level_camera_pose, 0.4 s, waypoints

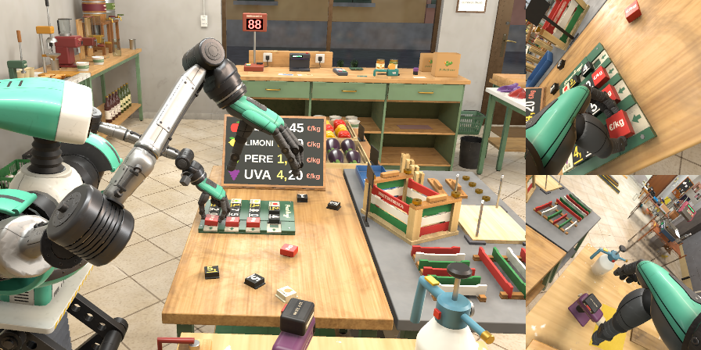R 6 313 895, 0 100 0, 100 0 -2, 96, tips 15 -12 123, 21 106 124, 4 106 125, -13 107 122, -28 104 102. L -156 735 1573, -9 99 10, -100 -9 2, 39, tips 15 -17 124, 23 -71 126, 7 -72 126, -10 -43 56, -22 -42 51. Base. Camera 775, 1 35 94, 100 -2 0
R501578474500600500600500498096t500500500i500500500m500500500r500500500l500500500 L461684643491599510400491502039t500500500i500500500m500500500r500500500l500500500 B500500500

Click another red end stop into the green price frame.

L461684644499600501400499503024t501488498i500506499m499505499r500501500l500500499 B500500501
